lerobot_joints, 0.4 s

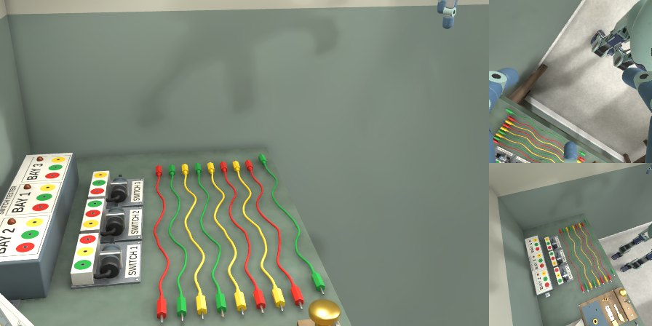R joints 61 -12 126 6 60 -154, 150 -266 309, 0 -4 -100, 0 100 -4, 125, tips 0 -71 147, 61 35 147, -61 35 147. Torso joints 273. Base. Camera 833 597 483, -26 -87 -42, -96 29 0
{"j1.pos": 60.9, "j2.pos": -11.5, "j3.pos": 126.1, "j4.pos": 6.4, "j5.pos": 59.6, "j6.pos": -153.7, "grip.pos": 88, "thumb_x.pos": 0.0, "thumb_y.pos": -70.6, "thumb_z.pos": 146.9, "index_x.pos": 61.2, "index_y.pos": 35.2, "index_z.pos": 147.1, "middle_x.pos": -61.1, "middle_y.pos": 35.2, "middle_z.pos": 147.1, "t1.pos": 272.5, "forward.pos": 0.0, "left.pos": 0.0, "turn_left.pos": 0.0}

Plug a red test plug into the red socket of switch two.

{"j1.pos": 40.1, "j2.pos": -10.7, "j3.pos": 128.4, "j4.pos": -3.1, "j5.pos": 50.0, "j6.pos": -127.6, "grip.pos": 68, "thumb_x.pos": 0.0, "thumb_y.pos": -60.8, "thumb_z.pos": 146.4, "index_x.pos": 45.4, "index_y.pos": 26.3, "index_z.pos": 146.5, "middle_x.pos": -45.4, "middle_y.pos": 26.4, "middle_z.pos": 146.5, "t1.pos": 272.5, "forward.pos": 0.0, "left.pos": 0.0, "turn_left.pos": 0.0}
